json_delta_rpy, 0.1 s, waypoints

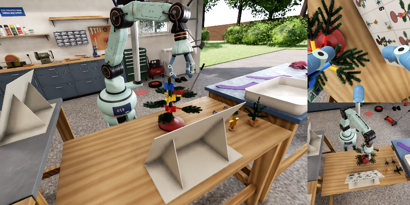R 515 231 361, 14 0 -99, 49 -87 7, 73, tips 0 -44 146, 39 22 147, -38 22 147. Base. Camera 1039 -180 537, -82 38 -43, 45 89 -8

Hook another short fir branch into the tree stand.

{"arm": {"position": {"x": 9.9, "y": 0.8, "z": 7.0}, "rotation": {"roll": 0.0, "pitch": 0.0, "yaw": 0.1}, "grip": 0.52, "thumb": {"thumb_x": 0.0, "thumb_y": -0.2, "thumb_z": 0.0}, "index": {"index_x": 0.3, "index_y": 0.1, "index_z": 0.0}, "middle": {"middle_x": -0.4, "middle_y": 0.2, "middle_z": 0.0}}, "base": {"forward": -0.1, "left": 0.2, "turn_left": 0.0}}
